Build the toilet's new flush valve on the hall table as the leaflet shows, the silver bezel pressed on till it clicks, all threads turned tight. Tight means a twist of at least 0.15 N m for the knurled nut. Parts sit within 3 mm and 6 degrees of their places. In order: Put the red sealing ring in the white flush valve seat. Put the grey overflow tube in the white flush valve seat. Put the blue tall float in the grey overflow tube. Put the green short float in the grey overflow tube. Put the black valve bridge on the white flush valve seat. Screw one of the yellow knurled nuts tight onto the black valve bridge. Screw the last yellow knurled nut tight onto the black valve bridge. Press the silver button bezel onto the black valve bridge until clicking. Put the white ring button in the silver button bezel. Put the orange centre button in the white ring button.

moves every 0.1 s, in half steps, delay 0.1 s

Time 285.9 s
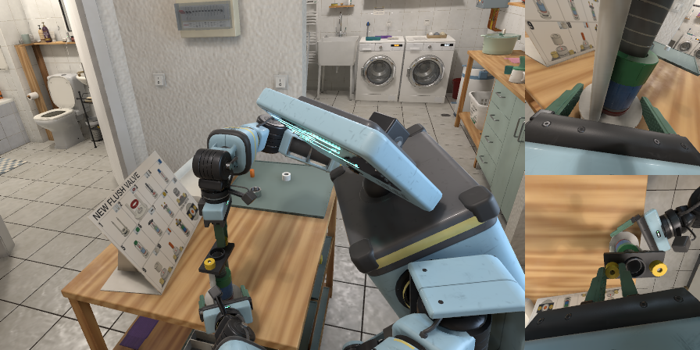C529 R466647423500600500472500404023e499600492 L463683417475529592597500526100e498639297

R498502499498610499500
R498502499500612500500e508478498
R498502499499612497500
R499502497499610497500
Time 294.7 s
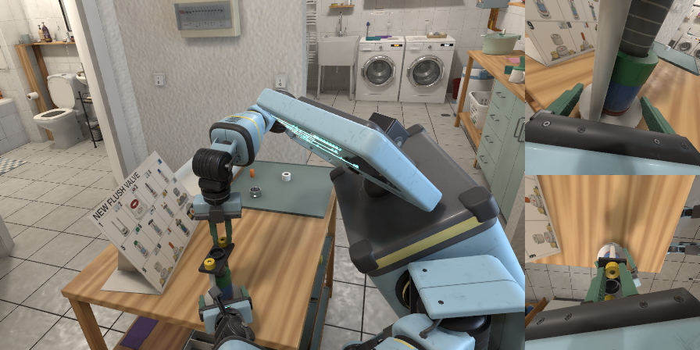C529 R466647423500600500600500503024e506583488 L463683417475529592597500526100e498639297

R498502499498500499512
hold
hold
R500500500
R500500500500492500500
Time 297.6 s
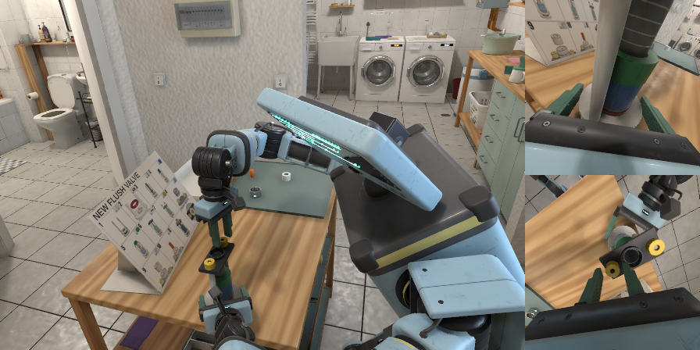C529 R466646423500600500463500407036e497608491 L463683417475529592596500526100e498639297

R500502500499396502500
R500502500499396502500e502494501
R498506499500398500500e505486503
R499504502502404501500
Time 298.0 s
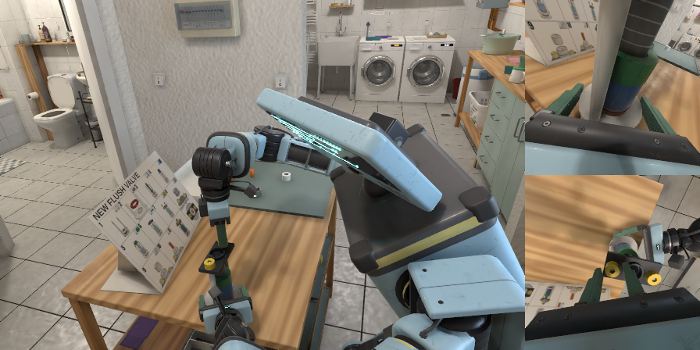C529 R466646423500600500539500408036e497607492 L463683417475529592596500526100e498639297

R499502502500440500500
hold
R498502499500498500500
hold
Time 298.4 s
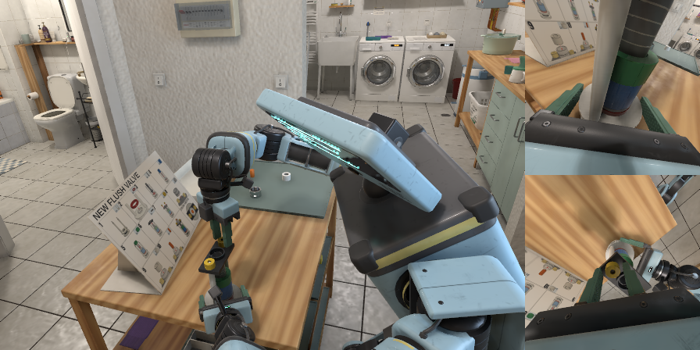C529 R466646423501600500569499428036e497608492 L463683417475529592596500526100e498639297

hold
hold
R500500500500546500477
R500500500500592500500
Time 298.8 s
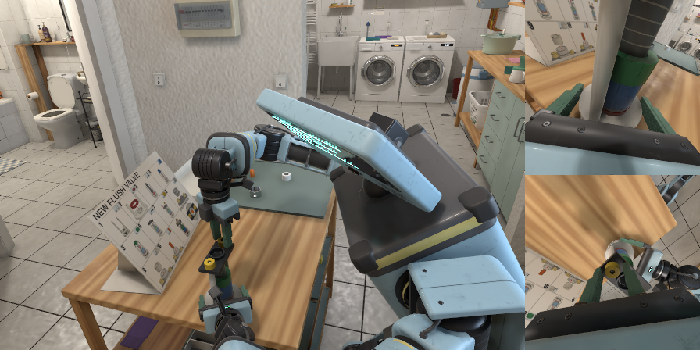C529 R466647423500600500559500419030e497608492 L463683417475529592596500526100e498639297

R499500502501610498500e507480504
R500500500499610497500
R500500500501610498500
R500500500501610498500
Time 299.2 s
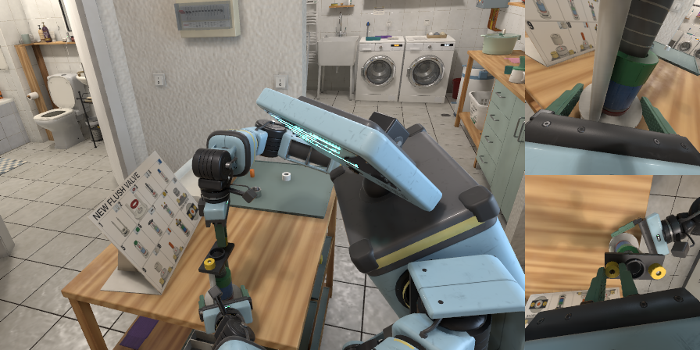C529 R466647423500600500480500402024e498604492 L463683417475529592597500526100e498639297

R500500500501610498500
R500500500501612498500e506482499
R500500500499612497500
R500500500499610497500e507478497
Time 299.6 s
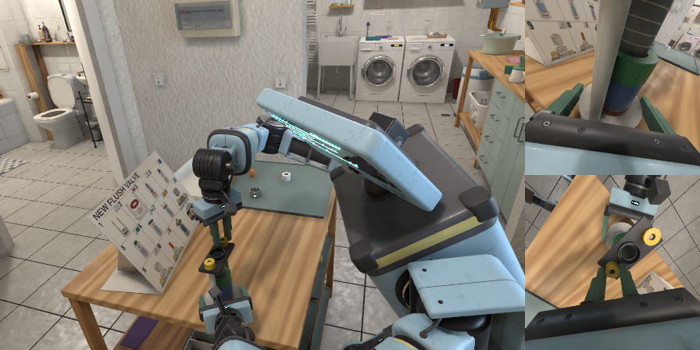C529 R466647423500600500414500449024e499601492 L463683417475529592597500526100e498639297

R500500500499610497500
R498500499501610498500
R498500499499610497500
R498500499499610497500e507476493
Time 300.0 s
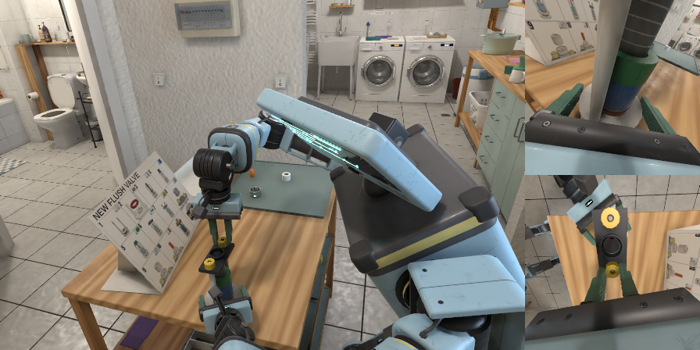C529 R466647423499600500404499529024e500597492 L463683417475529592597500526100e498639297

R499500497499612497500
R498500499499610497500
R498500499499610497500
R498500499498610499500e510476495
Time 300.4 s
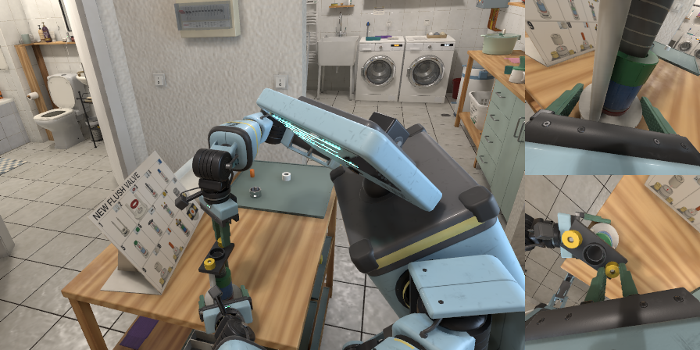C529 R466647423500600501457499590024e502592491 L463683417475529592596500526100e498639297

R498502499498610499500
R498502499498612499500
R498502499498610499500e511474493
R498502499498610499500
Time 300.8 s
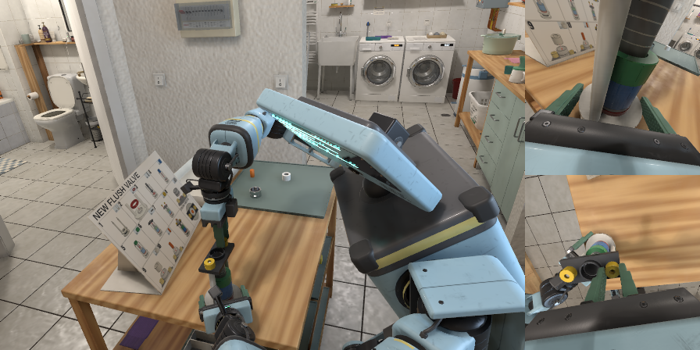C529 R466647423500600501538499592024e505586489 L463683417475529592596500526100e498639297

R498502499498610499500
R498502499498610499500
R498502499498610499500e516470486
R498502499501604498500
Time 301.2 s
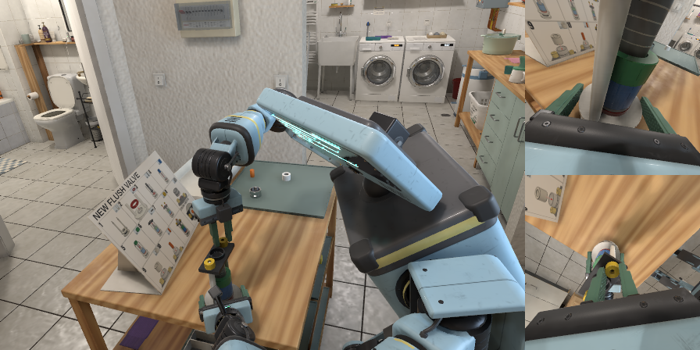C529 R466647423500600500594500534024e508581487 L463683417475529592596500526100e498639297

R500502500501564498500
R500502500500522500500
hold
hold
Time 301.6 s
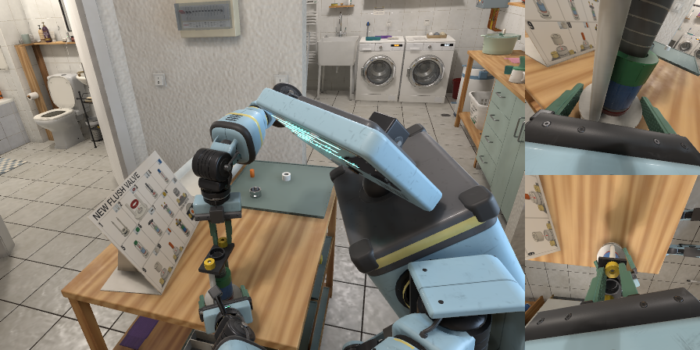C529 R466647423500600500600500506024e509578486 L463683417475529592596500526100e498639297

R500502500500500500512
hold
hold
R498500499
R498500499500492500500
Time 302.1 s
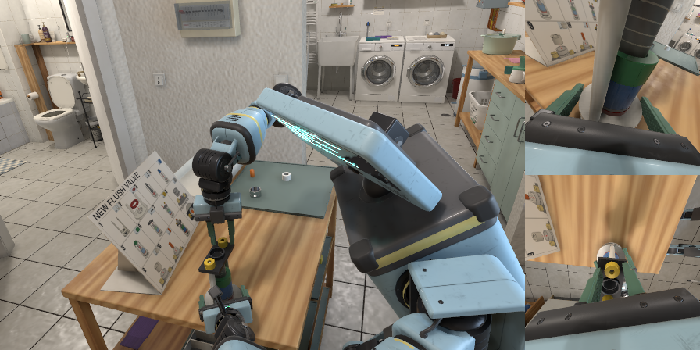C529 R466647423500600500600500506036e509578486 L463683417475529592596500526100e498639297

R500498500500454500500e477542521
R499496502500414500500e468562529
R496496502500396500500
R497496501499390502500
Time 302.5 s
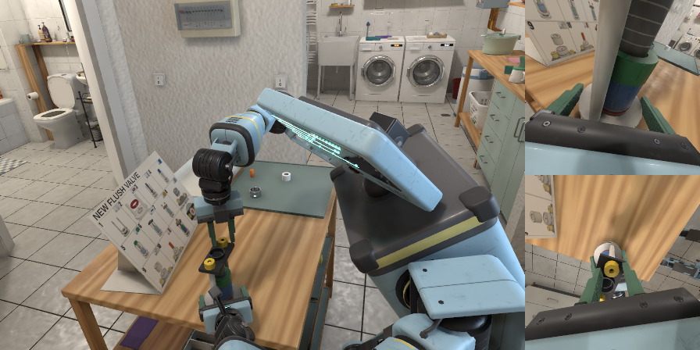C529 R466646423500600500588500548036e504587489 L463683417475529592596500526100e498639297

R500498500499390502500
R500498500500390500500
R500500500500392500500
R497500501499392502500e494518506
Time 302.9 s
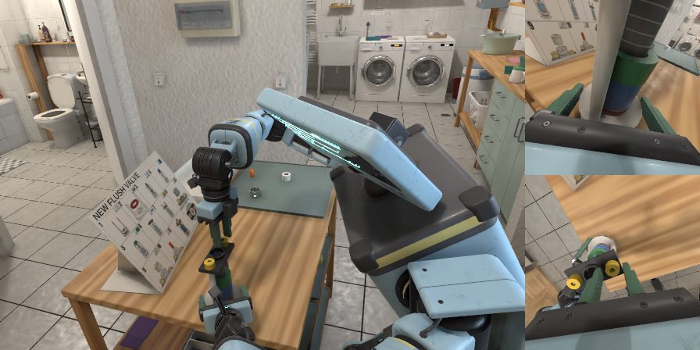C529 R466646423500600500524500597036e502593491 L463683417475529592596500526100e498639297

R497500501499390502500
R500500500501390503500
R500502500500394500500e494514501
R499500502500396500500e499504502
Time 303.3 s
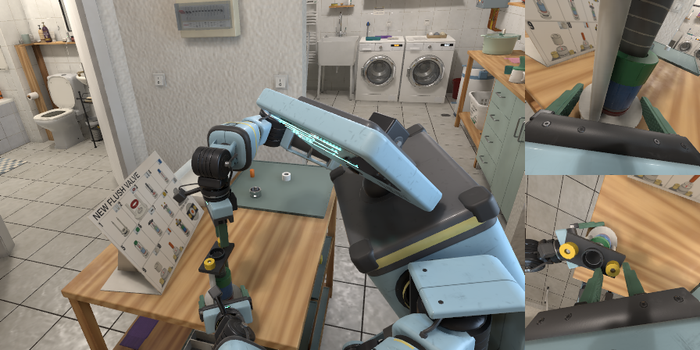C529 R466646423500600500446500584036e500597492 L463683417475529592596500526100e498639297

R498500499499394502500
R500502500499392502500
R499502502500390500500
R499500502500390500500e496514502
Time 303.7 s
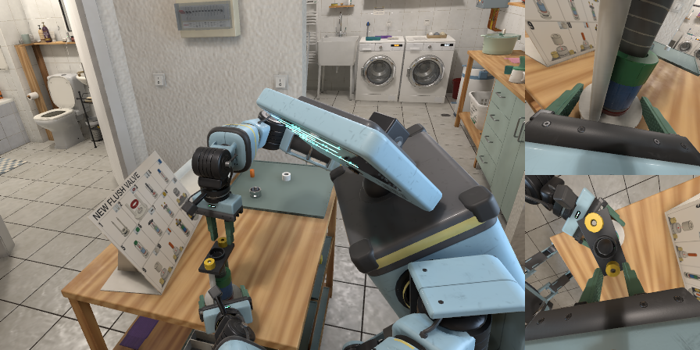C529 R466646423500600500402500519036e499601492 L463683417475529592596500526100e498639297

R498500499501390503500
R498500499501392503500
R500500500500392500500
R500500500500390500500
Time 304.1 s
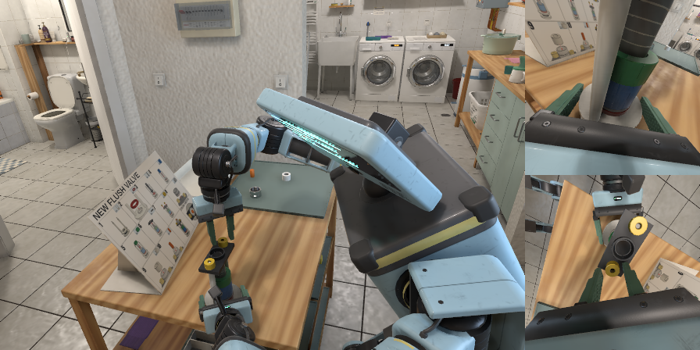C529 R466646423500600500419500441036e498604492 L463683417475529592596500526100e498639297

R500502500499390502500e496514500
R498502499499392502500
R497502501500392500500
R500504500500390500500e497510498
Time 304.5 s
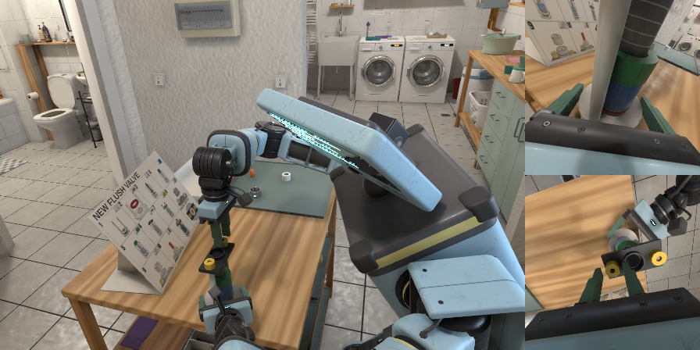C529 R466646423500600500488500401036e497608492 L463683417475529592596500526100e498639297

R500506500499390502500
R499504502501396503500
R497502501502432501500
hold
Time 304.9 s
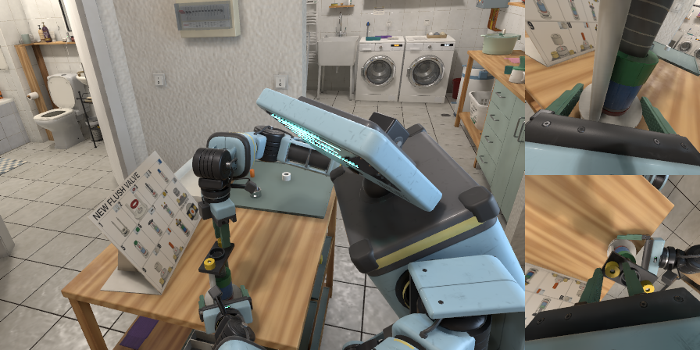C529 R466647423500600500561500421036e496610491 L463683417475529592596500526100e498639297

hold
R500502500500500500500
hold
R499500502500506500477
R499500502500542500500
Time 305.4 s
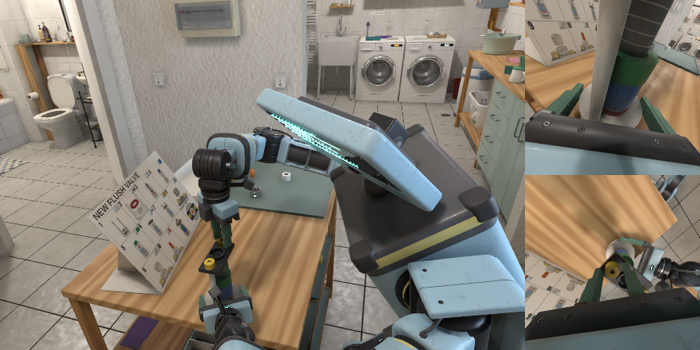C529 R466647423500600500565500424036e496610491 L463683417475529592596500526100e498639297

R500500500500584500500
R500502500499606497500e505484503
R500502500499610497500
R498502499501612498500
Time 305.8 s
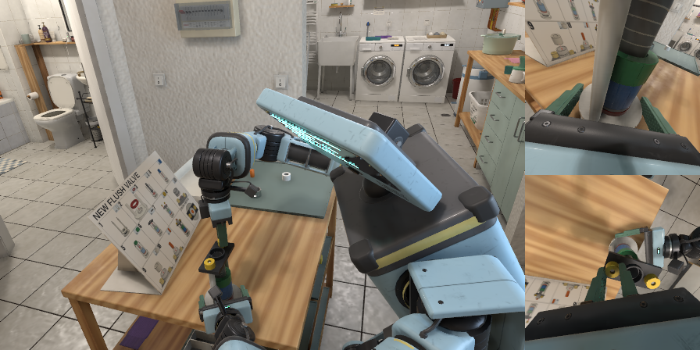C529 R466647423500600500508500400023e497607492 L463683417475529592596500526100e498639297

R500502500500612500500
R500502500500610500500
R498502499499610497500e506480501
R500502500499610497500
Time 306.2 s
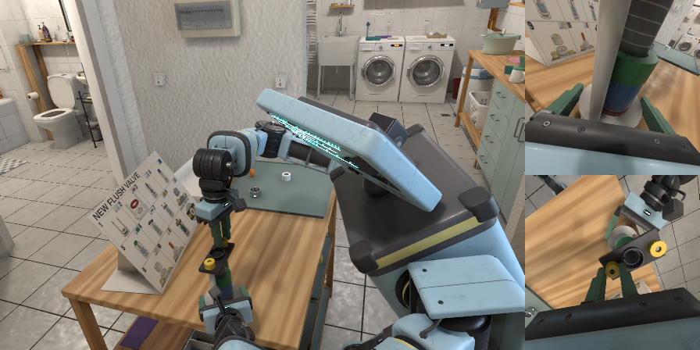C529 R466647423500600500432500427023e498604492 L463683417475529592597500526100e498639297

R500502500501610498500
R500502500501612498500
R500502500499612497500
R500502500499610497500e507480497
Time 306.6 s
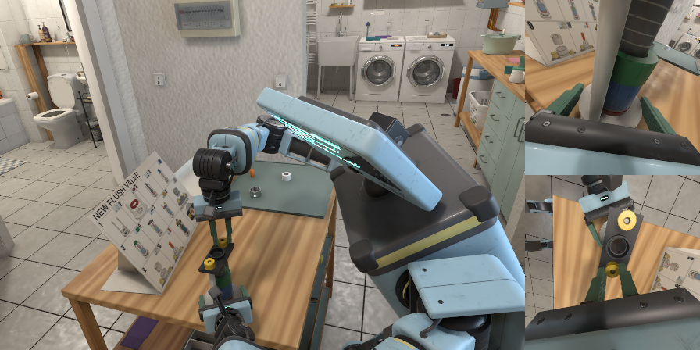C529 R466647423499600500400499502023e499601492 L463683417475529592597500526100e498639297

R500502500499610497500
R500502500499610497500
R500502500499610497500
R500502500499610497500e508478498
